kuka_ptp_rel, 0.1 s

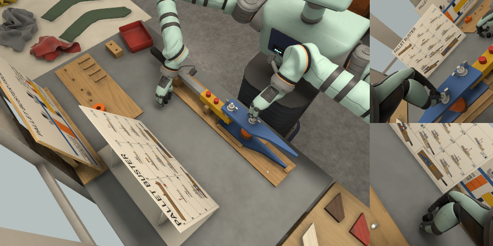R joints 96 84 -84 118 -134 64 -134, 556 -251 864, -3 2 -100, 100 9 -3, 16, tips 12 19 105, 13 60 106, 5 36 62. L joints 117 61 -68 126 114 -109 122, 465 68 1014, 0 0 -100, -100 9 0, 5, tips 13 -27 104, 13 -50 105, 5 -38 54. Torso joints 141. Base. Camera 898 191 1669, -35 -35 -87, -69 73 -1

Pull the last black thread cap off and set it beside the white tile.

L: GRIP(0.0)
